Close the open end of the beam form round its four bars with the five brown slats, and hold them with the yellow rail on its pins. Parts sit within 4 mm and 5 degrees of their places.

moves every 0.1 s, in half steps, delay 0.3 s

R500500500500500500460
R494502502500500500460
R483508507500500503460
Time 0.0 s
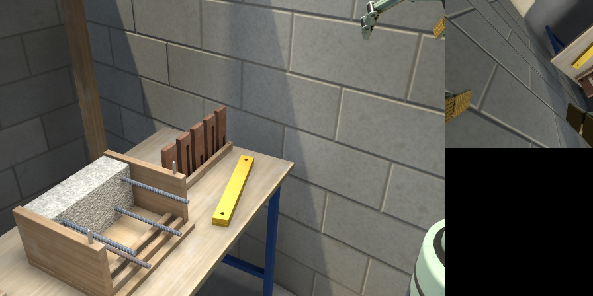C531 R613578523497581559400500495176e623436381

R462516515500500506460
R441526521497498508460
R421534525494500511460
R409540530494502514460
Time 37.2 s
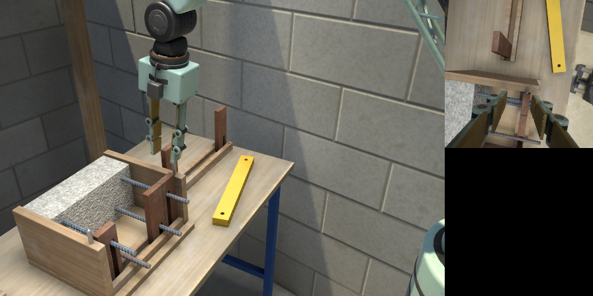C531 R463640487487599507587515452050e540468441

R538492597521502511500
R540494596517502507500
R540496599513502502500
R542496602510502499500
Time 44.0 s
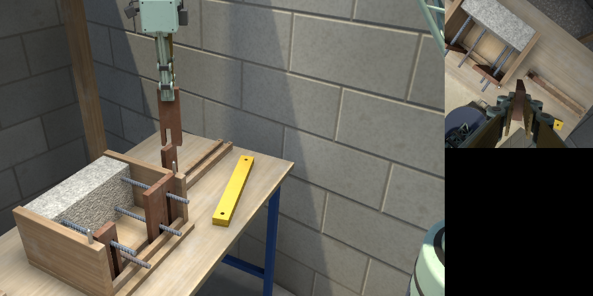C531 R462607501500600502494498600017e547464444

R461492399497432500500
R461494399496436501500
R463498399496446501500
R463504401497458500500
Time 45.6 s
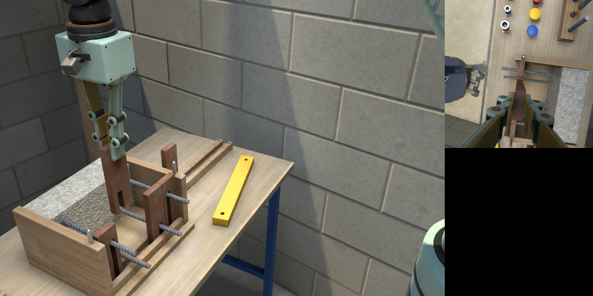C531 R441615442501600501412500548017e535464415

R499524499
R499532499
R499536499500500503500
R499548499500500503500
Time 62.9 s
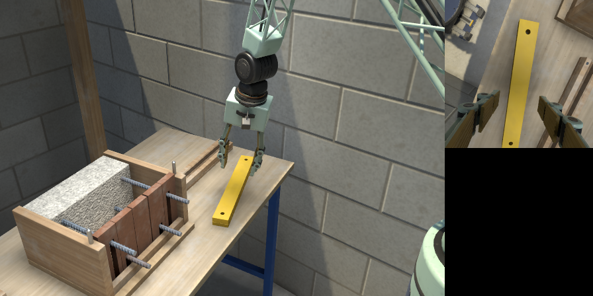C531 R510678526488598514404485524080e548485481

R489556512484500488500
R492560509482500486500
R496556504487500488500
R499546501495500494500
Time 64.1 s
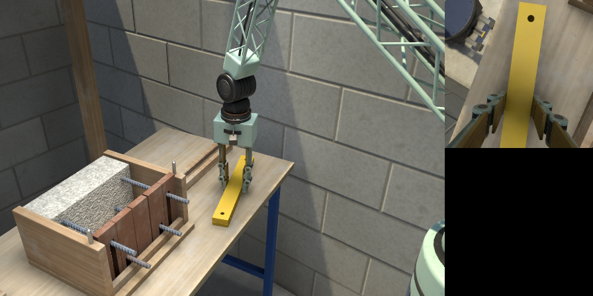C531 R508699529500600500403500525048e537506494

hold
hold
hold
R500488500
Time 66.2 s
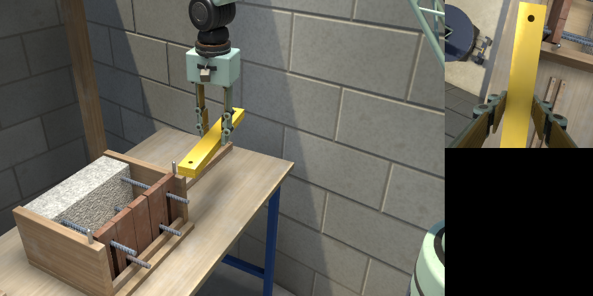C531 R491642508500600501407500537047e549468455

R434494420497508503500
R434500420497508503500
R434502420497506503500
R435502421497504503500
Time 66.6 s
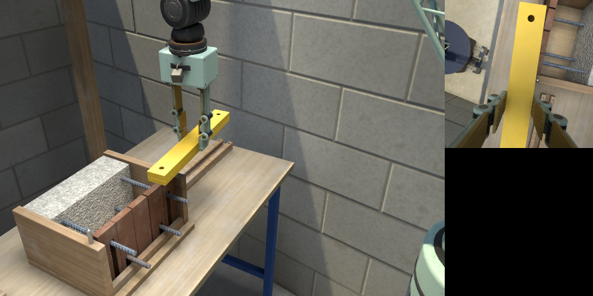C531 R479637493501600501409500541047e544467444

R437502423497504503500
R439504426497504503500
R446504433
R455506444
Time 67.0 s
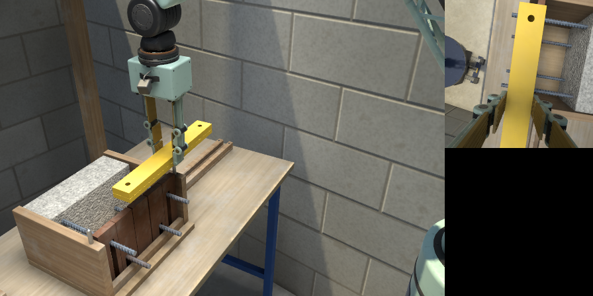C531 R463637473501600501411500547047e536468435

R464508457
R474510467
R484510482
R493510495
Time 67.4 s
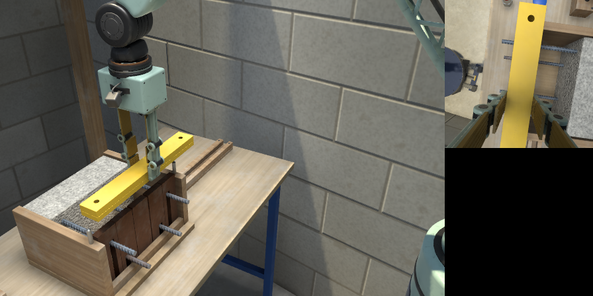C531 R452638459501600501412500548047e529470427

R499506501
R500502500
hold
hold
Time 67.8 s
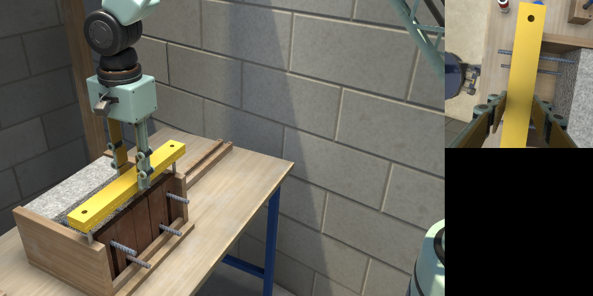C531 R447640453500600500412500548047e526472425

R500508500
R500516500
R500520500
R503516500
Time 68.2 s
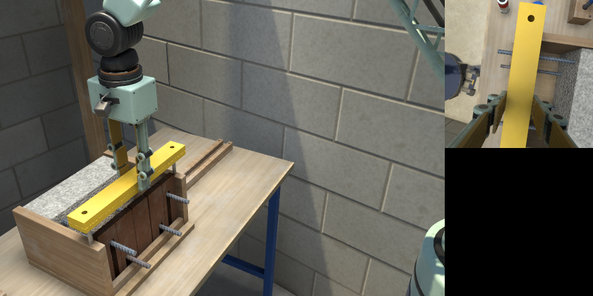C531 R447641453500600500412500548047e526472425

R500516500
R500518500
R500520500
R500520500
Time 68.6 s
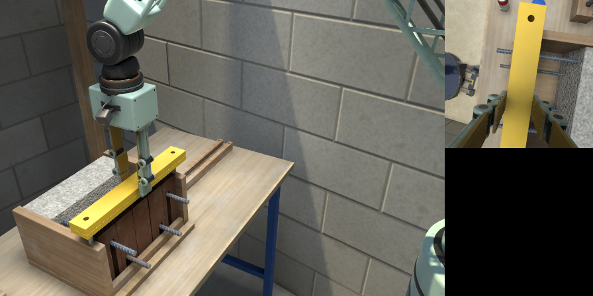C531 R447645453500600500412500548047e524474426

R500520500
R501520499
R501518499
R500514500
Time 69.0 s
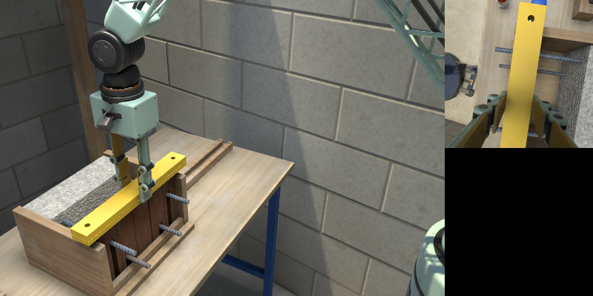C531 R447649453500600500412500548047e521476427

R499512501
R500510500
R500506500
hold
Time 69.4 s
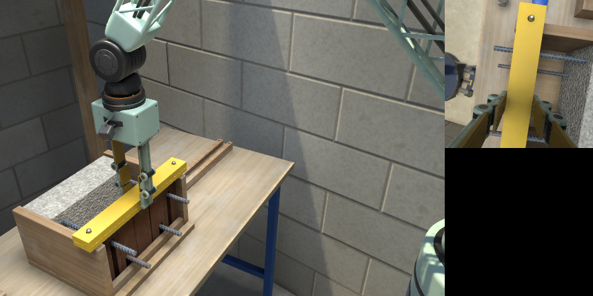C531 R447654453500600500412500548047e519479428

hold
R500502500500500500510
hold
hold
hold
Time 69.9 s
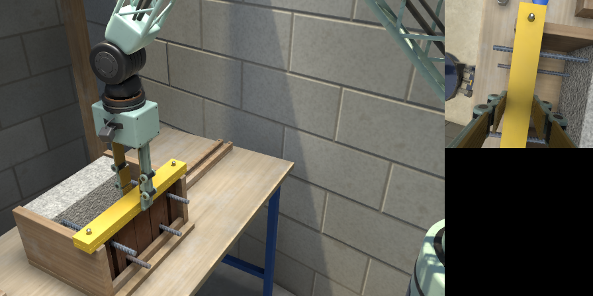C531 R447655453500600500412500548047e518479428

R500492500500500500523
R500480500
R500458500
R500430500503500503500
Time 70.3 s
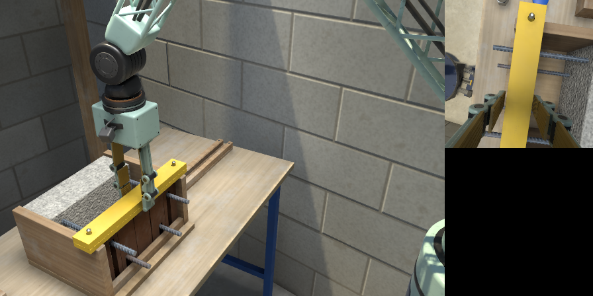C531 R447655453500600500412500548061e518479428

R504414499504500510500
R507412496507500520500
R509422498510500529500
R513428494511500530500
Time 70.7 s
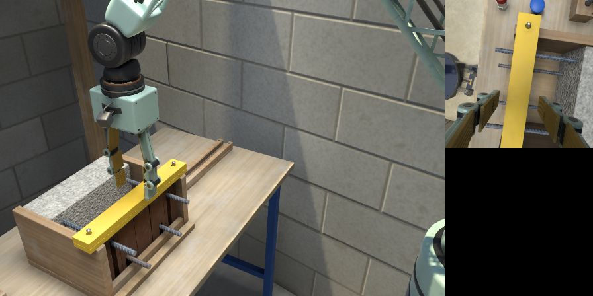C531 R447644453498600501412497548081e524474426

R519436494511500530500
R520442493511500530500
R527448492510500529500
R533450489507500523500
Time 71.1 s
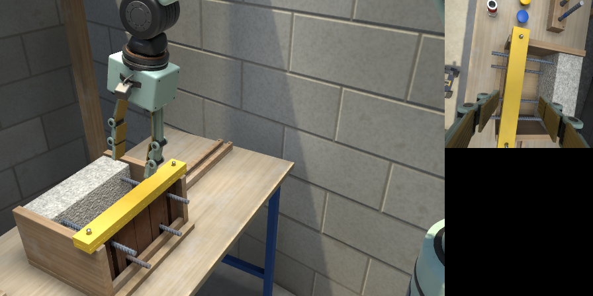C531 R450627452476597509415475547081e543460419

R530460489505500514500
R522474491502500506500
R512490495
hold
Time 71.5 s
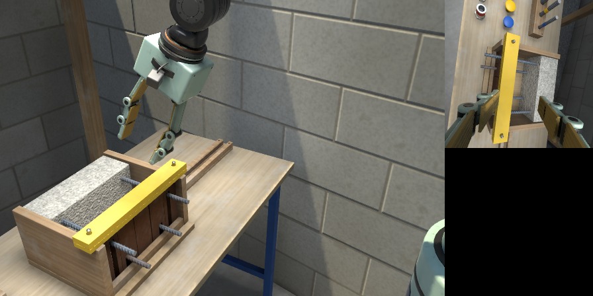C531 R455616450458590515422456545081e562450413

R500500500
hold
hold
hold
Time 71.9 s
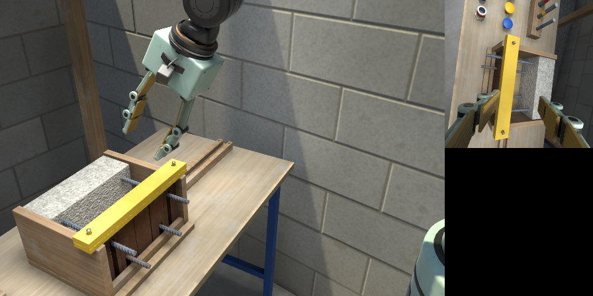C531 R459613449456588516423453544081e567447411

hold
hold
hold
hold
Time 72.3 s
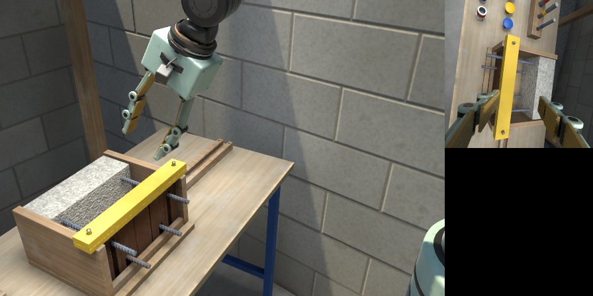C531 R458613449456588516423454544081e567447411

hold
hold
hold
hold
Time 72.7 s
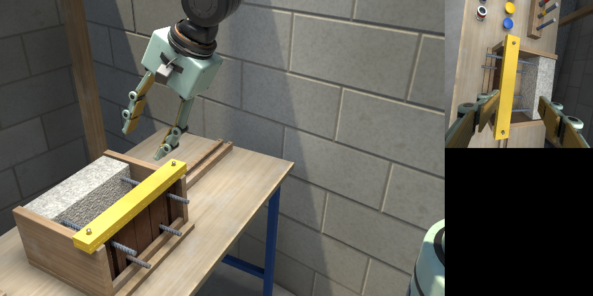C531 R458613449456588516423454544081e567447411

done
